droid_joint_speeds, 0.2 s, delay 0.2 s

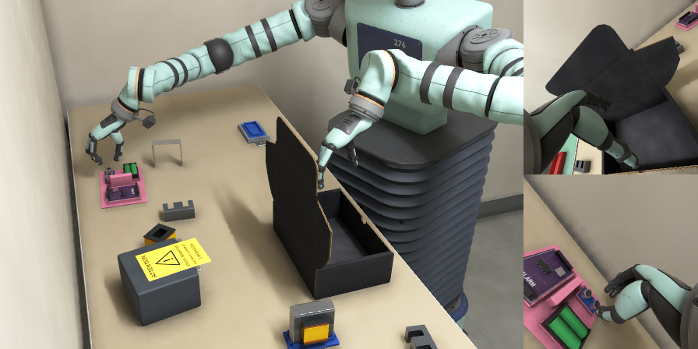R joints 64 46 -36 67 58 -88 71, 690 -348 854, -3 -11 -99, 93 -37 1, 25, tips 12 20 104, 17 58 105, 3 58 106. L joints 84 74 -62 131 91 -99 108, 480 183 975, 0 0 -100, -100 0 0, 81, tips 13 10 103, 18 -89 104, 3 -89 105. Torso joints 194. Base. Camera 1193 813 1542, -55 -65 -52, -76 65 -1

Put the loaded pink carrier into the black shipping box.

[-0.07, 0.10, -0.01, 0.14, 0.11, 0.37, -0.78, 0.68, 0.000, 0.000, 0.000, 0.000, 0.000, 0.000, 0.000, 0.000, 0.000, 0.00, 0.00, 0.00, 0.00, 0.00, 0.00, 0.00, 0.00, 0.000, 0.000, 0.000, 0.000, 0.000, 0.000, 0.000, 0.000, 0.000, 0.000, 0.000, 0.000, 0.00]
